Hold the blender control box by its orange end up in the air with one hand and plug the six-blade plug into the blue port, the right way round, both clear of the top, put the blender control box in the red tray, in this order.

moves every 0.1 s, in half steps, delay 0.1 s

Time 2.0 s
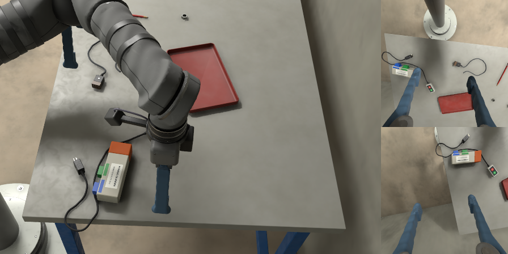C555 R502700359500600500507500600124e455648426 L445708454500600500507500600124e407649528

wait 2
R500500498
R499500494498504498500
R497498488498506498500
R496498483498508498500e506514497
R496496479497510496500e509518493
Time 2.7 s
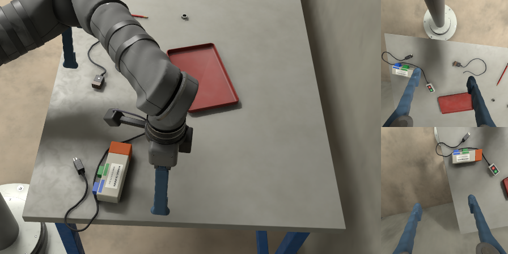C555 R502699358501600499509501600124e455649426 L445708454500600500507500600124e407649528

R497496473497514496500e509524495
R496494469495516493500e509528493
R494492465493518491500e511532491
R493490461491520491500e511536491
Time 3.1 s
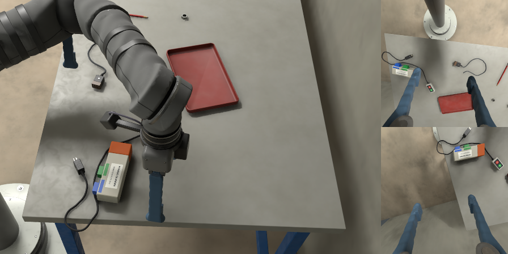C555 R501699353504600497517503599124e456652425 L445708454500600500507500600124e407649528

R493486459491520489500e511540489
R493482455490522487500e514544488
R495478455488522484500e512548485
R494474453486524482500e512552483
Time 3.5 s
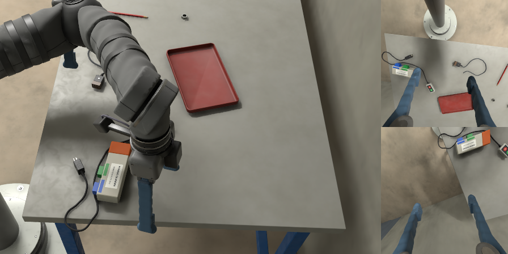C555 R500696346510599490530507595124e458659423 L445708454500600500507500600124e407649528

R495470455484522480500e512558483
R495464455483522478500e510562481
R497458459481520476500e509566479
R498452464479520473500e507570475
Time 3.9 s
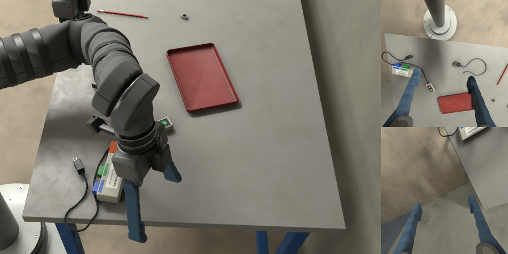C555 R499691338520596478543511589124e460668421 L445708454500600500507500600124e407649528

R500448470475516471500e505576474
R501444474471512470500e502582470
R500442480467508472500e498588466
R500444484463502475500e495594459
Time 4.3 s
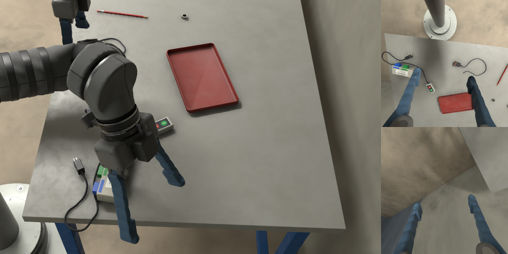C555 R499681333532587462554516583124e461681416 L445708454500600500507500600124e407649528

R497450488456496483500e489600454
R492458485449492492500e484604448
R484466482441488503500e479608441
R479472475436486514500
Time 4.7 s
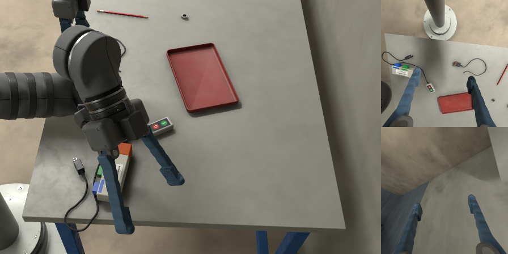C555 R498673330541570441554533577124e460698409 L445708454500600500507500600124e407649528

R475476471428486526500
R474474469423488535500
R471470470416488542500
R474466479414488548500e442600410
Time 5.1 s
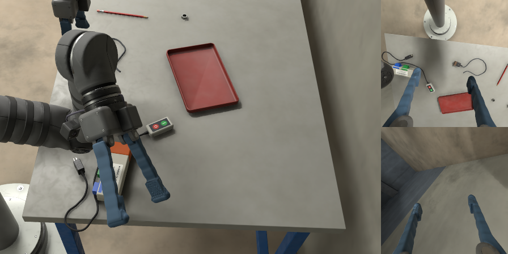C555 R493668325537546419540571558124e454716397 L445708454500600500507500600124e407649528

R481460492411488552500e433594407
R489456507407488553500e427586403
R497454524405488555500
R507456541400488556500
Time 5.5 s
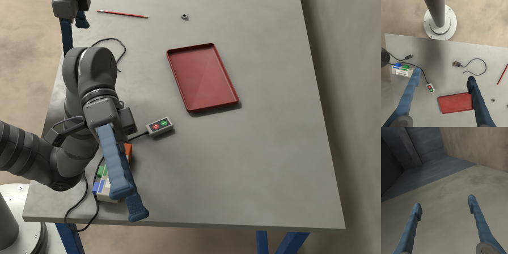C555 R490661324534510407509599513124e444733382 L445708454500600500507500600124e407649528

R517460560396488560500
R529468580390488561500e411538356
R540480600385488565500
R548500619379488564500
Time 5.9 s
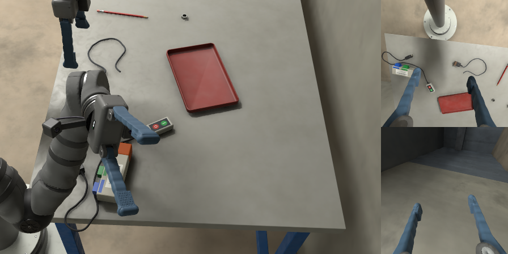C555 R493655335545468417474585453124e429743360 L445708454500600500507500600124e407649528

R554526635373488565500
R554560652370488563500
R549598663366484560500
R536640670364480558500
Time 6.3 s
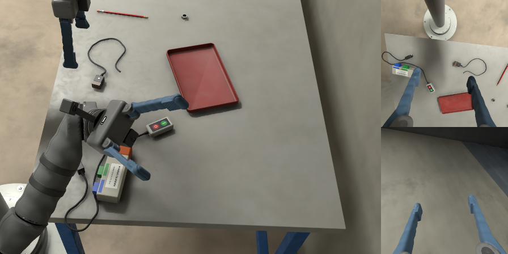C555 R503660359568442456457517411124e414740333 L445708454500600500507500600124e407649528

R514680669360474556500e453388353
R484714665357468549500e468372367
R447724659351460534500e490358384
R411700656340454505500e517350407
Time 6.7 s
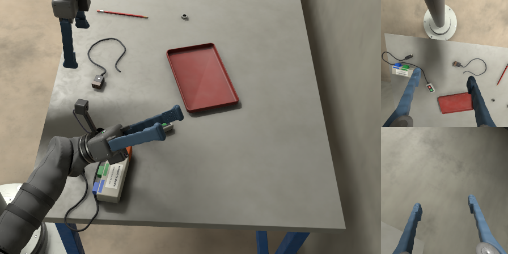C555 R504690388589456514478434428124e405724309 L445708454500600500507500600124e407649528

R384638655338448460500e546358435
R382568643353446420500e561380463
R393516622376448394500
R412492598397454385500
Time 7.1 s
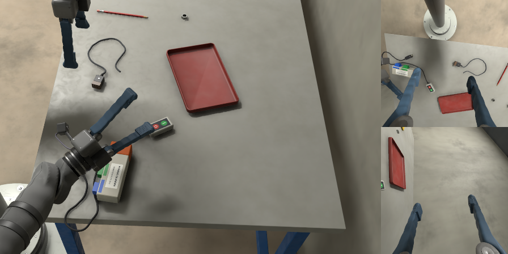C555 R486712414569476568466406502124e409702297 L445708454500600500507500600124e407649528

R428490578412460381500
R447500558418464379500
R463514542422470378500
R483528524424474376500
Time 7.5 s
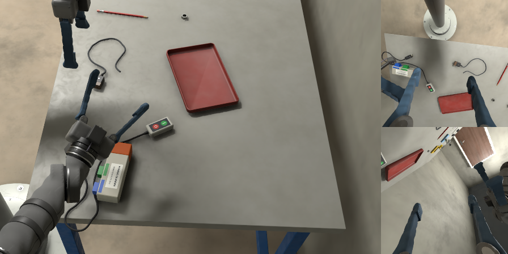C555 R474712427536486592413459527124e418692296 L445708454500600500507500600124e407649528

R505536509426480376500
R527540493428484378500
R549536480430488379500
R568530468432490381500
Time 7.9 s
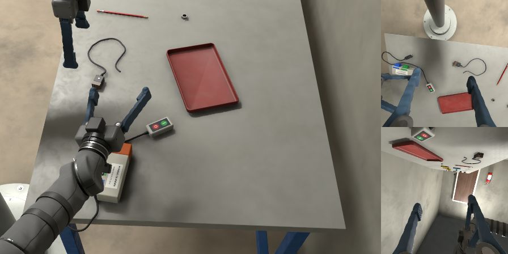C555 R475719428522509597410539517124e424683297 L445708454500600500507500600124e407649528

R585516460434492381500
R596500453438494382500
R601482450442494382500
R597466451443492384500
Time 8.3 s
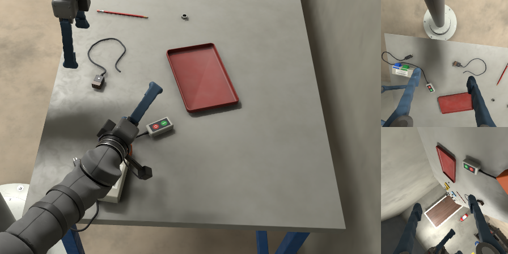C555 R489721421531529591458590486124e426674297 L445708454500600500507500600124e407649528

R584454456445488387500
R563450465445480391500
R535456474444468395500
R502476484443456402500e493472495
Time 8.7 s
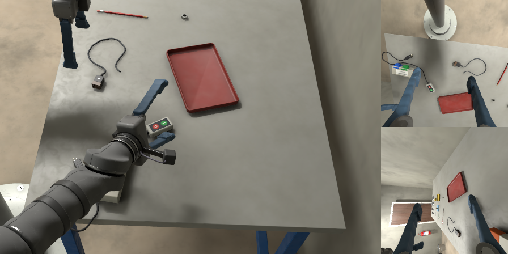C555 R503714414544533584524586454124e426667296 L445708454500600500507500600124e407649528

R471500492444446417500
R446522495448440433500
R428538495452438448500
R418546492457438458500e492496497
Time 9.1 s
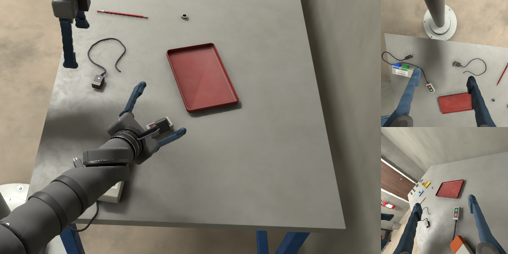C555 R498714412535541584573545448124e425662296 L445708454500600500507500600124e407649528

R413548489462438467500e494500497
R413548485467440474500e496504498
R416546480470442478500e496504498
R418542476474444481500
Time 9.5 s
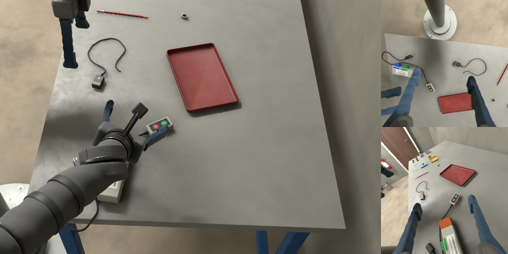C555 R483722411514555582594518472124e424661295 L445708454500600500507500600124e407649528

R423538473476446483500
R427534471480448485500
R431530470481452488500
R437526468485454490500e498508498
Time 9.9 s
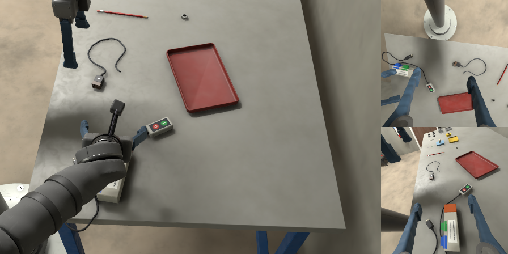C555 R470728406496566575600505501124e423661295 L445708454500600500507500600124e407649528

R443522469487458492500
R449518470489460493500
R453516470489464495500
R457514471491468495500
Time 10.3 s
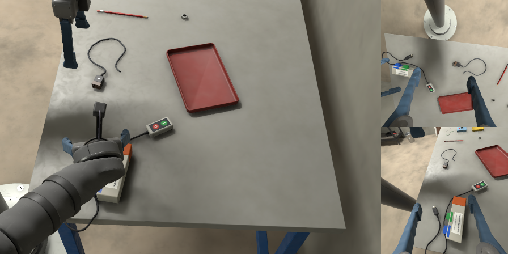C555 R460732401482572567597501525124e422661294 L445708454500600500507500600124e407649528

R463512473492472497500
R469510476494474497500
R474508481494478497500
R478506483496480498500e500510500
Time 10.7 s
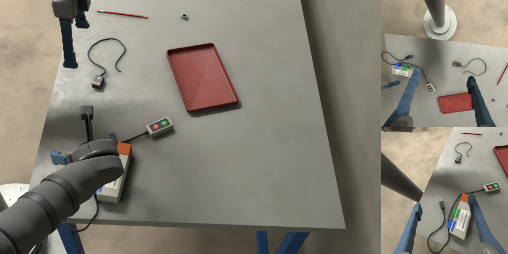C555 R454734397473575560591500541124e422661294 L445708454500600500507500600124e407649528

R482504486496484500500
R487502488498488500500
R491502493498492500500
R495502495
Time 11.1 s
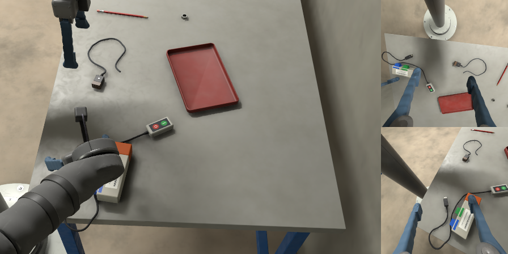C555 R451735394468576556587500549124e422662294 L445708454500600500507500600124e407649528

hold
hold
R498504500500500500460 L512514485498494500460
R498510502500500500460 L521528472494488501500
R498512504500500500460 L531538461488476503500
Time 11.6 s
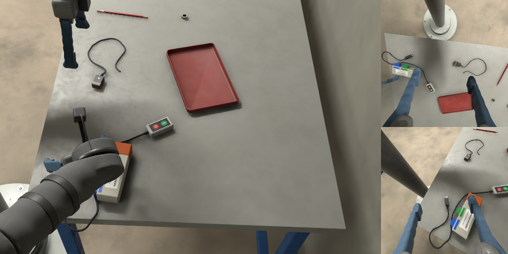C555 R450735394468577555586500550124e422662294 L445708454500600499506501600124e407649528

R500514504 L531540459483468504500
R500512502 L531536459479460506500
R500510502500500500460 L531534459477458505500
R500508502500500500462 L531532461479458508500
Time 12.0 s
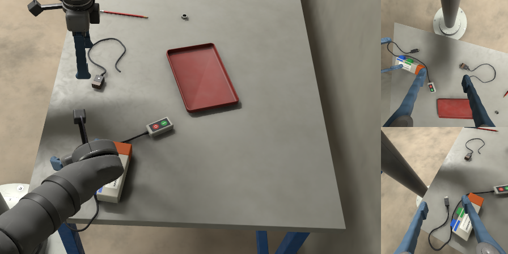C555 R450737395468577555586500550084e423663295 L451714447498600491489509599085e410658525

R498508502 L531532461479458510500
R498510502 L531532461479460510500e506570487
R498510502 L531532461478460511500
R500510502 L531530461478460511500
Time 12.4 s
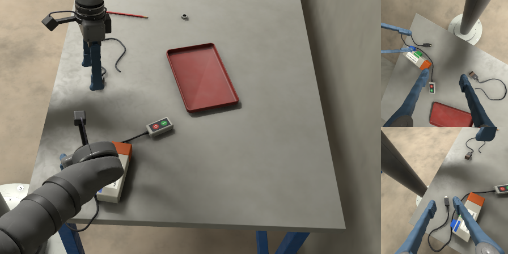C555 R450739395468577555586500550046e423664295 L456720440496597478464519591084e412668523

R500510502 L531530461480458514500
R500510502 L531532463480460516500
R498510502 L531532463480460518500
R498510502 L529532463480462518500
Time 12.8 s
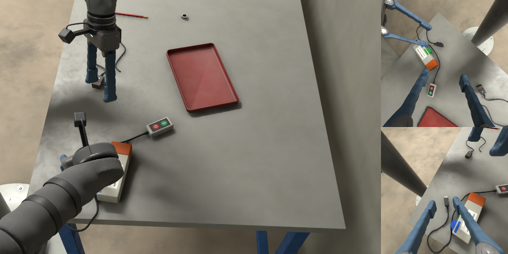C555 R450741395468577555586500550046e424665295 L461725433495594465441525577084e412679519

R498510502 L529530463479462520500
R500512502 L526532465479462520500
R500512502 L524532467481462522500
R500512504 L522532468481464522500
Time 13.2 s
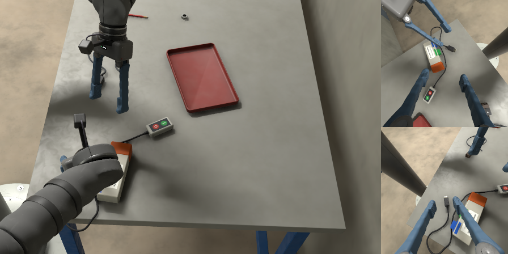C555 R449742396468577555586500550046e424665295 L466731427493588453423525558084e412688515

R498510504 L522532466481464524500e491558471
R498512504 L520534468481466526500
R498512504 L518536470481466526500
R498514504 L514536471481466528500
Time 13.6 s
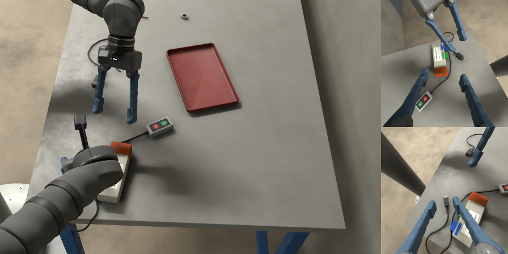C555 R449744396468577555586500550046e425667296 L470736421491581442409517538084e411697510

R498514504 L512538471482468528500
R498516504 L509540473485474524500
R498516504 L507540475490480517500
R498514504 L502532482493488509500
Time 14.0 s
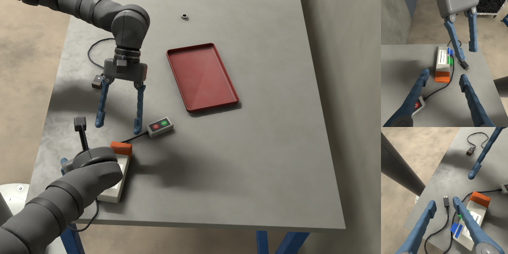C555 R449747397468577555586500550046e425668296 L472743416490573433402504519084e409705505

L501522490
hold
hold
hold
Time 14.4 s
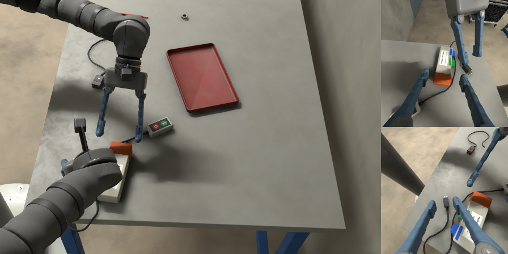C555 R448749397468577555586500550046e426669296 L472747414490571430401500514084e408709503

hold
R500514504 L501514494
R499530510 L501528488
R496546514 L500544482502500502500
R494554517 L498552480
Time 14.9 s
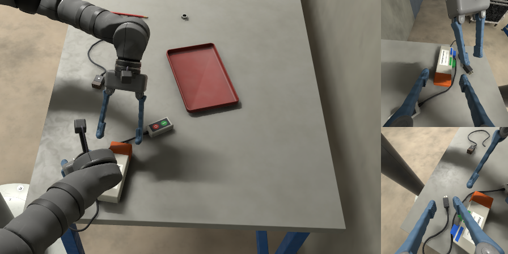C555 R448751398468577555586500550046e427670297 L472749413490571430401500514084e407709502

R492552515 L498550480
R490544513500500500500 L498544484
R493532509 L498530486
R495522505 L499522492
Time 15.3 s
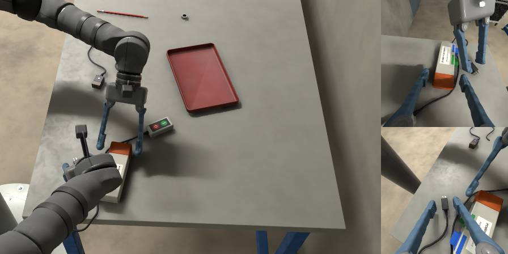C555 R447759401467576556586500551046e429677299 L472757410489571430401499514084e407712498

R500512504
hold
L500502500
hold
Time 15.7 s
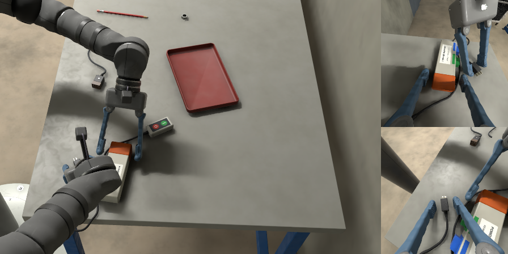C555 R447762401467577555586500550046e429678299 L472760409490571430401499514084e407713497

hold
R500500500500500500460 L500500500500500500460
R500500500500500500460 L500500500500500500460
R500500500500500500460 L500500500500500500460
R500500500500500500460 L500500500500500500460
R500500500500500500475 L500500500500500500460
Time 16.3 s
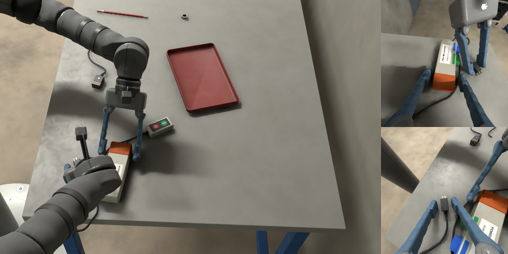C555 R447762401467577555586500550025e429678299 L472760409490571430401499514063e407713497

L500500500500500500490
L500500500500500500490
L500500500500500500490
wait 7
R502478498 L500480500
R504454497500502502500 L502460502500498500500e501494508
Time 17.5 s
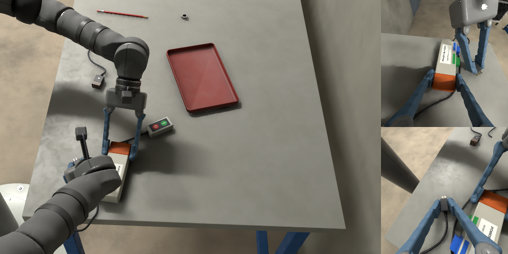C555 R447762401467577555586500550016e429678299 L472760409490571430401499514055e407713497

R511434493501512506500 L505442505498496500500
R515430490503522510500 L509440507496492500500
R520440488504532517500 L511452507496488500500
R520454488504538519500 L509464507496486500500
